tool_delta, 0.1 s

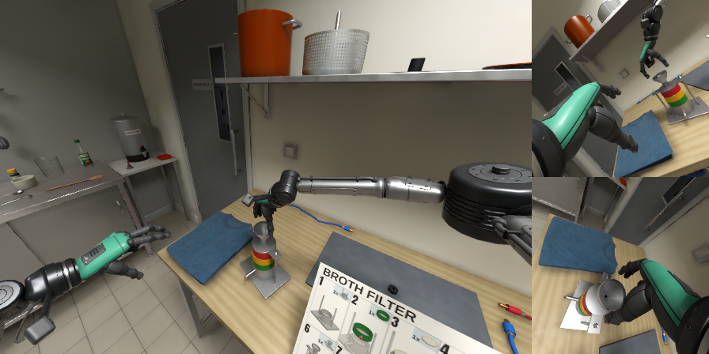R -6 419 467, -2 100 -2, -44 1 90, 86, tips 15 -4 124, 24 97 126, 6 98 126, -10 40 66, -22 39 60. L -302 398 323, 41 74 53, -46 67 -58, 96, tips 15 12 123, 24 -105 124, 6 -106 125, -10 -40 66, -21 -39 60. Base. Camera 683, 0 46 89, 100 0 0

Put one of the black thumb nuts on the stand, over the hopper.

R497496489500500501493t500506500i500496500m500495500r500500500l500500500 L500500500t500500500i499500500m500500500r500500500l500500500 B500500500
